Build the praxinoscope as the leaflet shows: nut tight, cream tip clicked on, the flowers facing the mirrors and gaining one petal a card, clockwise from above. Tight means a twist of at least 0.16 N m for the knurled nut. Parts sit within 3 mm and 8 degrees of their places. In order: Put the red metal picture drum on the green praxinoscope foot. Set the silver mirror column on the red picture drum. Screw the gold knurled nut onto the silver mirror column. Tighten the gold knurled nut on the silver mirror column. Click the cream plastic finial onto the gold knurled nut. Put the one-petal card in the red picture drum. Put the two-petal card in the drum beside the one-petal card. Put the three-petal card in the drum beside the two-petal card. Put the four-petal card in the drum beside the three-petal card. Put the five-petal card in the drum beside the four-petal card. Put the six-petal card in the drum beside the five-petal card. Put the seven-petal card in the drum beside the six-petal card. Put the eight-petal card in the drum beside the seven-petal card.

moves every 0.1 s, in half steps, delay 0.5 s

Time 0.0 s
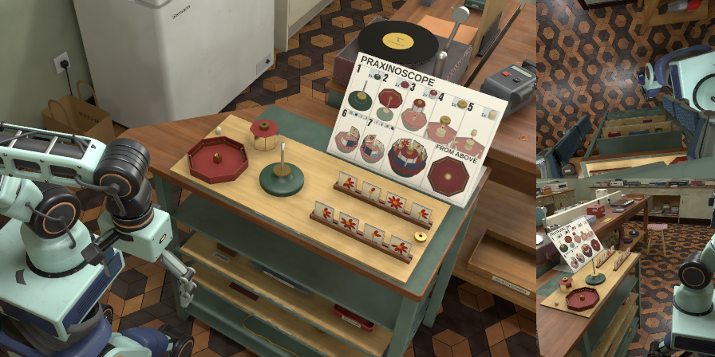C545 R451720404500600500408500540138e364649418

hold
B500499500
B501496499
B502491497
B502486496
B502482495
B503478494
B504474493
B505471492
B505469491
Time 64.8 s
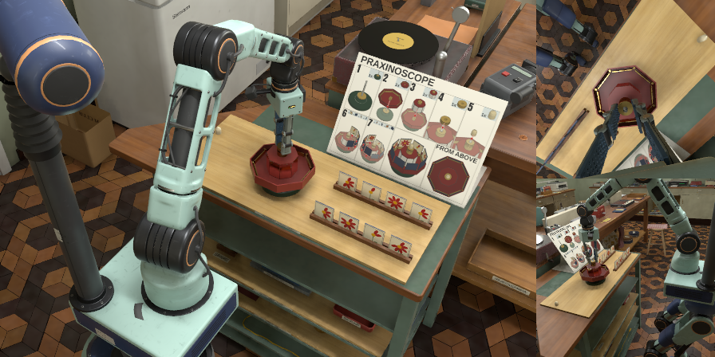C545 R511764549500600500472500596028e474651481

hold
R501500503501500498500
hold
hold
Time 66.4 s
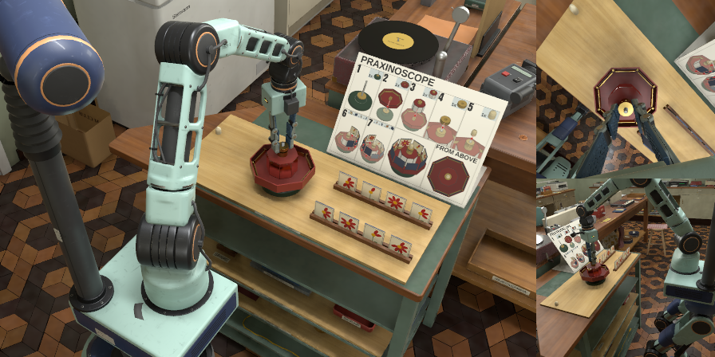C545 R511764549500600500589500546028e465652486

hold
hold
R498474499500500500492
R495452504503500499500
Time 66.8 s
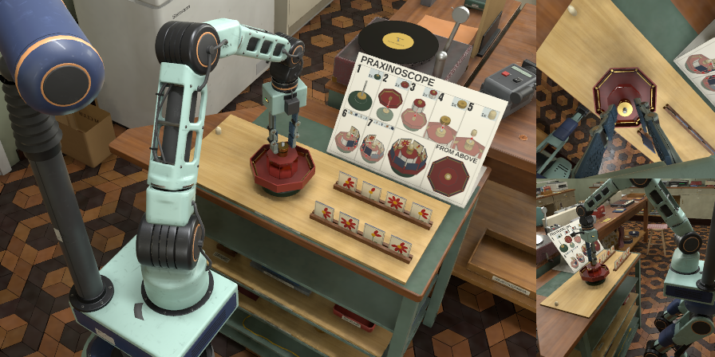C545 R511764549500600500589500545044e466652486

R471458530511500504500
R445486558517498510500
R432514574521498512500
R431530575523498511500
R432540574525498512500
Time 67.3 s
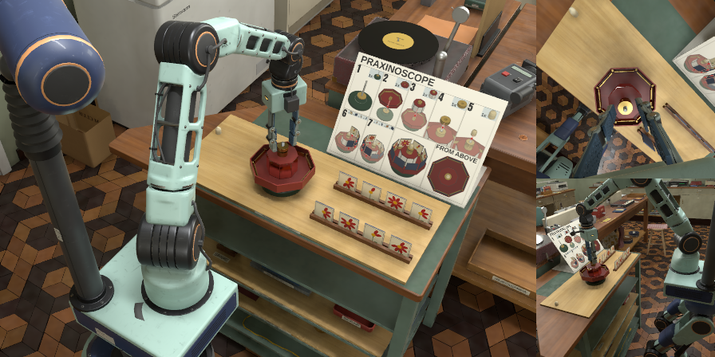C545 R511760549501600500590499544042e465652485

R432542574525500512500
R434546573525500512500
R433548572525498512500
R435550571525498512500
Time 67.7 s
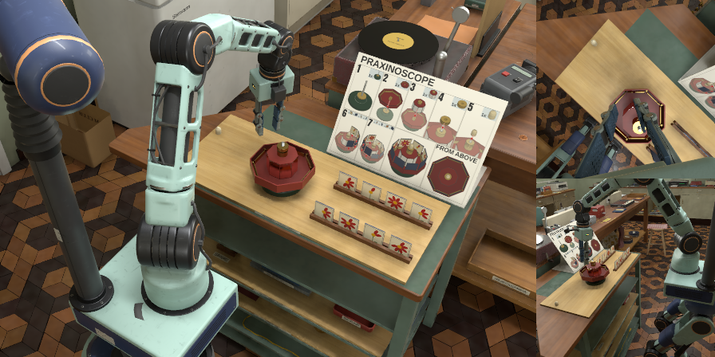C545 R501758559495599511589500545036e464651483

R436552569525500512500
R437556568522500513500
R439556564522500513500
R453550553520500509500
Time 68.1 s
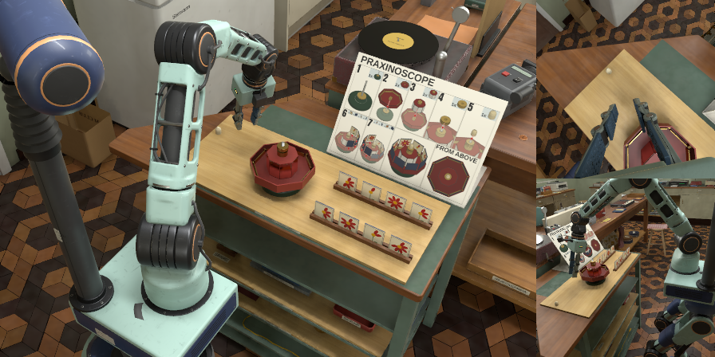C545 R484768577485594530589499546036e464654488

R467540536515500506500
R482524519
R493512508503500502500
R499502502
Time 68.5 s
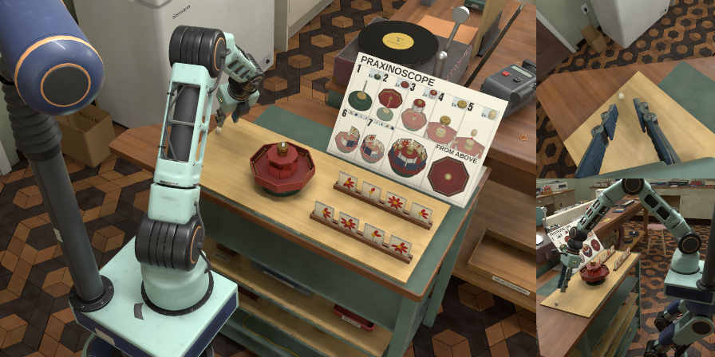C545 R470779592476586544588500547036e469660495

hold
hold
hold
R500514500
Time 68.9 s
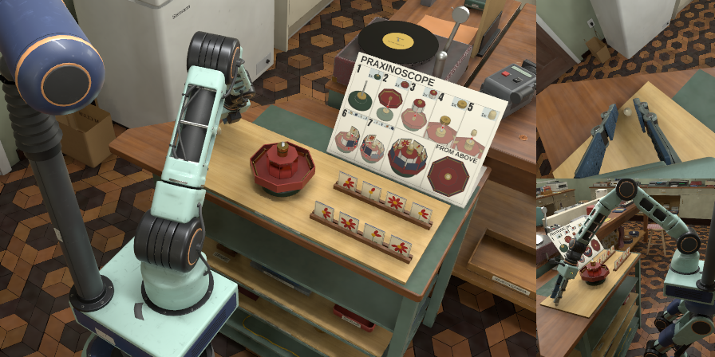C545 R464786598473582551588500547036e475667500

R499526502
R501532503
R500526500
R498516499
hold
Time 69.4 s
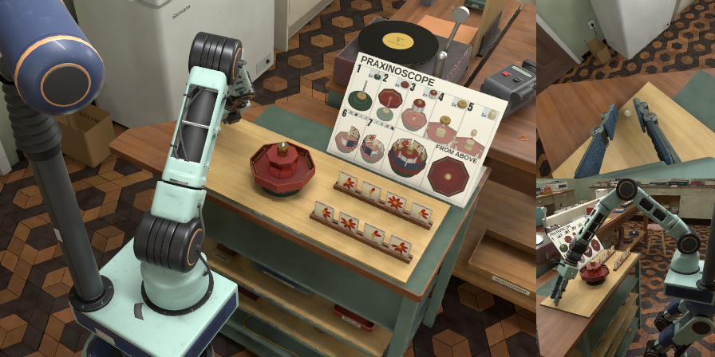C545 R464787599473581552588500547036e476668500

hold
R500500500500500500464
hold
hold
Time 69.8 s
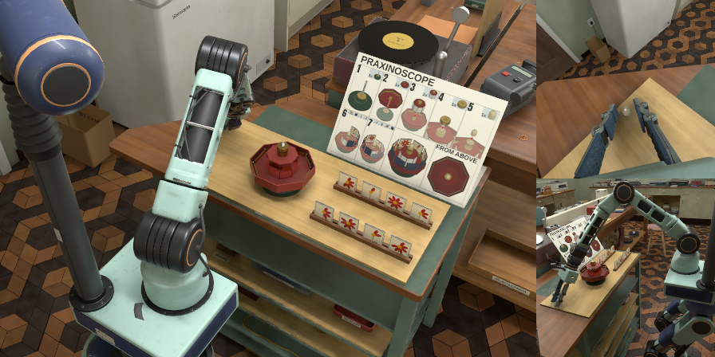C545 R464793599473581552588500547036e479671503

hold
hold
hold
hold
hold
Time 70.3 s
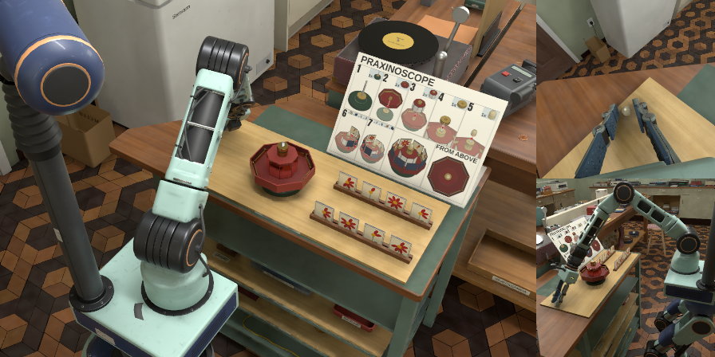C545 R464793599473581552588500547028e479672503

R512478488500502500500
R524456475500506500500
R542440455500510500500
R553442441500512500500
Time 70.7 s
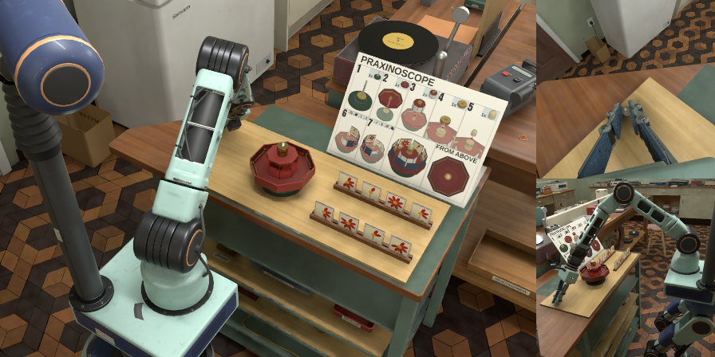C545 R464793599473581552588500547016e479672503

R563442432500514500500
R564444431498516499500
R565444429497516501500
R565446429497516501500
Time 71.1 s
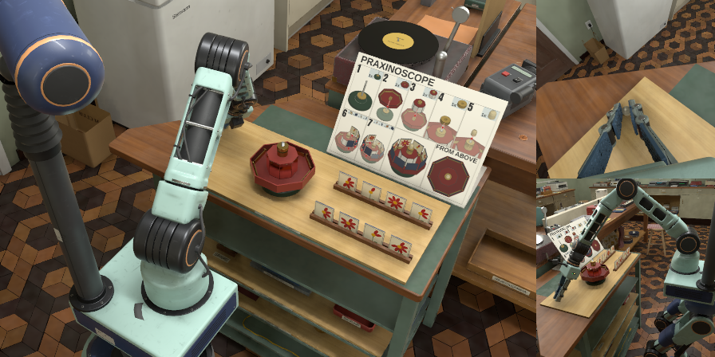C545 R466788596474581553589500545016e479668499

R567448428500516500500
R567448428500516500500
R567450428497516501500
R566452427497516501500
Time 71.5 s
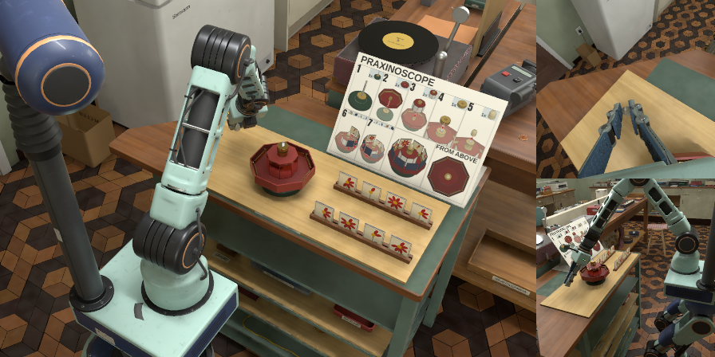C545 R480774581481581556594499534016e480655485

R567456425498516499500
R565462429498514499500
R547486451499510502500
R527508474499506502500
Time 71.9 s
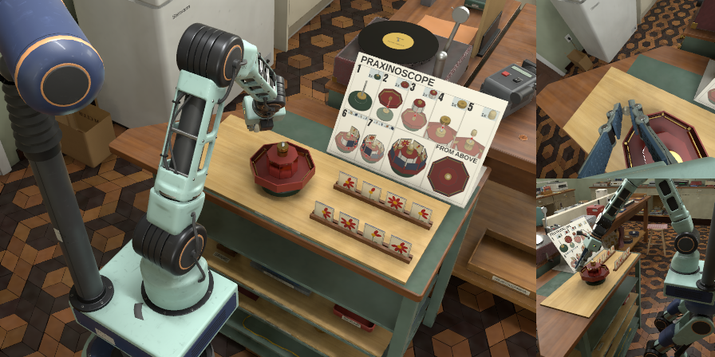C545 R493764567487581558597499523016e477646470

R513512489498504499500
R506504494
hold
R500502500
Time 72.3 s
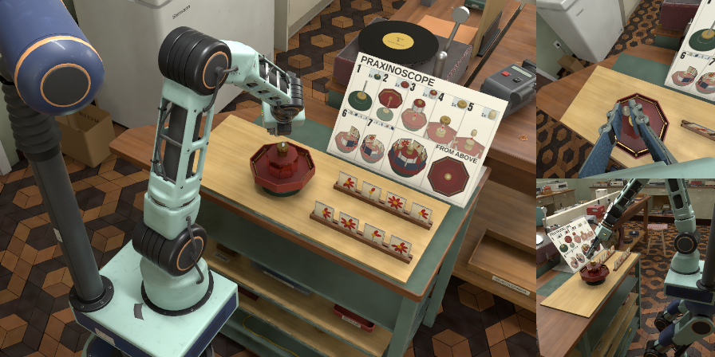C545 R509754550494581558599499511016e473640457

hold
hold
hold
R498504499
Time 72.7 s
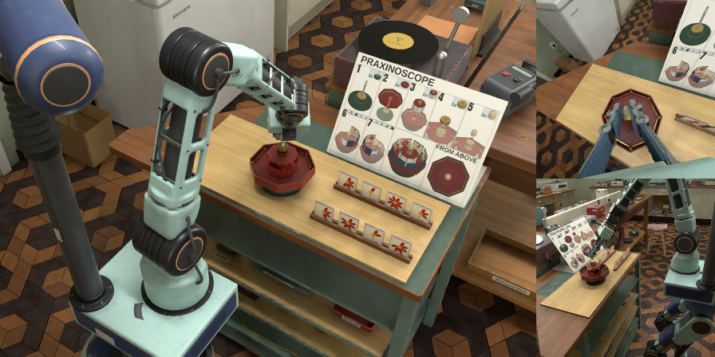C545 R511755548495581558600500508016e473640456

R498508499502500501500
R498512499
R501512498
R500508500
hold
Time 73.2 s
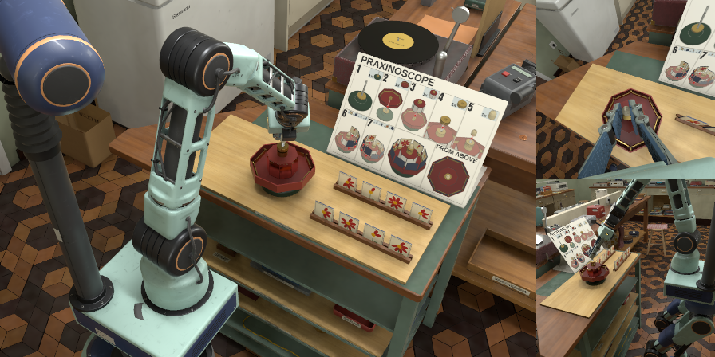C545 R511756548495581558600499509016e473640456

R500500500
hold
hold
R500504500
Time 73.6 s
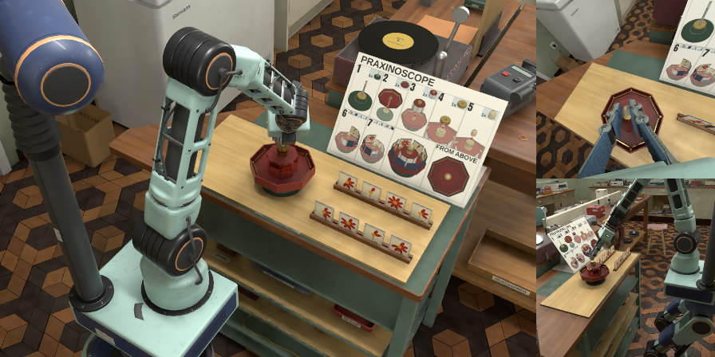C545 R511758547495581558600500509016e474641457

R500508500
R500510500
R500510500
R500514500
R500516500
hold
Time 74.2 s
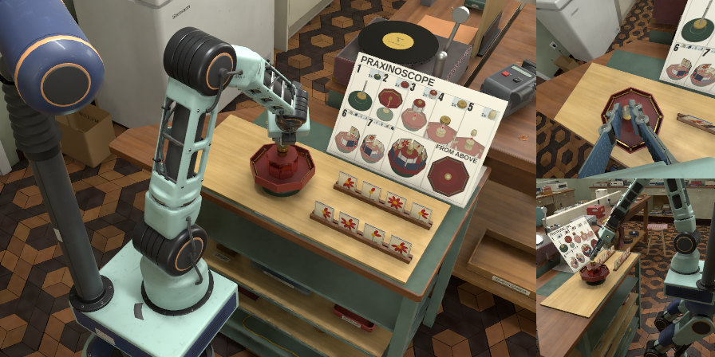C545 R511759547495581558600500508016e475641457

hold
hold
R500508500
R500504500
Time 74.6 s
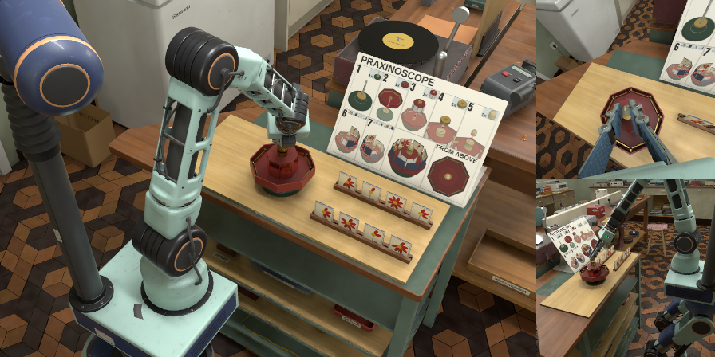C545 R511759547495581559600500508016e475641458

R500498500
R500494500
hold
hold
R500494500501500498515
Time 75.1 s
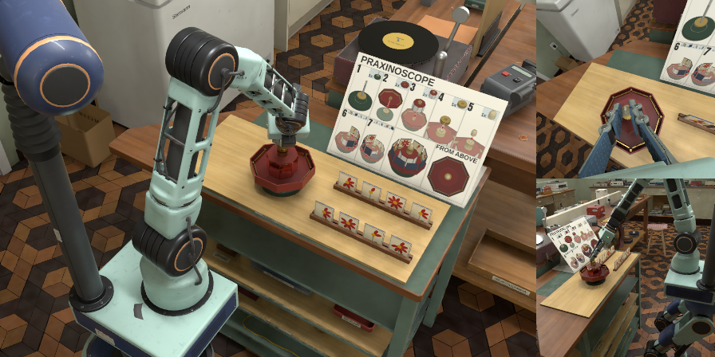C545 R511759547495581559600500508016e475641458

hold
hold
hold
hold
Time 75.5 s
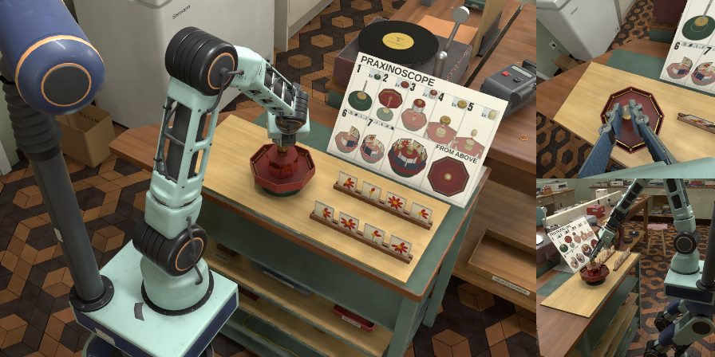C545 R511759547495581558600500508016e475641458

hold
R504474498497498501490
R511450497496494500500
R533456491491486499500
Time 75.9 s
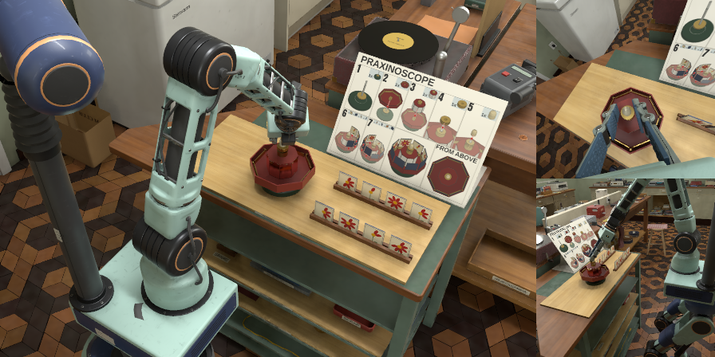C545 R511758548496581559600499508031e474641457

R555482486483476497500
R569506480479470497500
R569518478480468495500
R569524478479468492500
R569528480480470491500
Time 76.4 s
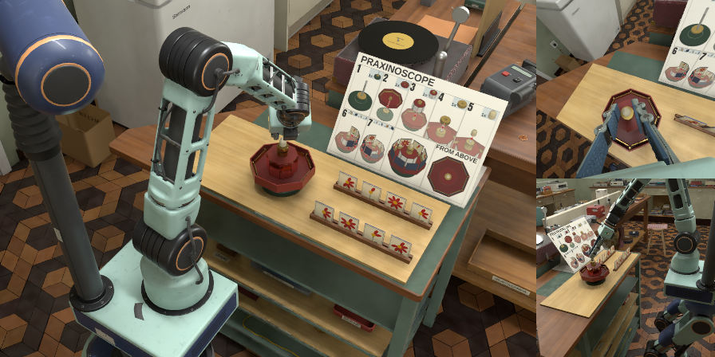C545 R511755547495582558600500509028e472640455

R567530481480470491500
R569534480481470489500
R569536480484470488500
R569538480484470488500
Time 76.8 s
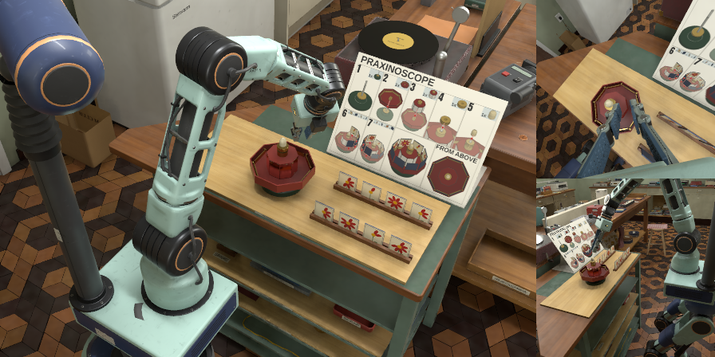C545 R525752543486589544595500531021e480644462

R568538479483470485500
R567540481484468484500
R567544481486468485500
R568548482486470485500
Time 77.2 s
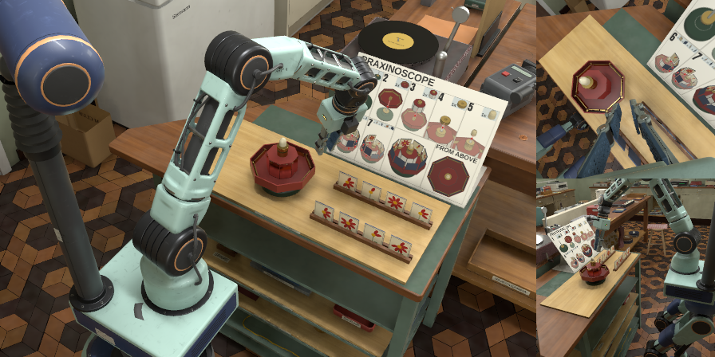C545 R540759539484595526585500552021e490651472

R563554483488472484500
R553558485491476483500
R532558489
R511550497
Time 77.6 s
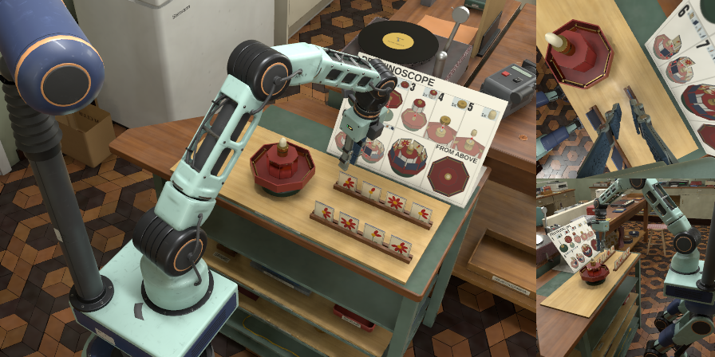C545 R555767535489599511571500571021e499661479

R502530501499500497500
R499512502
R500502500500500500500
hold
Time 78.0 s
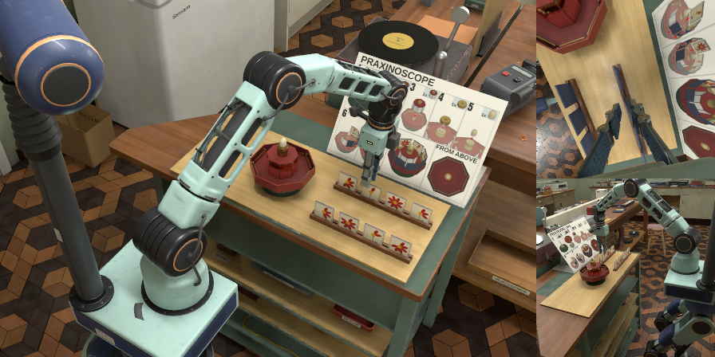C545 R568779531499600500554500584021e505670485

R500500500
hold
hold
hold
